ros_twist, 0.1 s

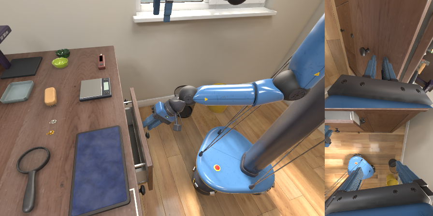R 634 54 1140, 4 5 -100, 83 -56 0, 94. L 485 419 826, 56 44 -70, 56 43 71, 20. Camera 253 755 1374, 30 -61 -73, -87 -48 4

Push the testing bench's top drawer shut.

right_twist: {linear: {x: 0.000, y: 0.000, z: 0.000}, angular: {x: 0.00, y: 0.00, z: 0.00}}
right_gripper: {position: 0.094}
left_twist: {linear: {x: 0.107, y: 0.109, z: 0.004}, angular: {x: 0.01, y: -0.04, z: -0.01}}
left_gripper: {position: 0.020}
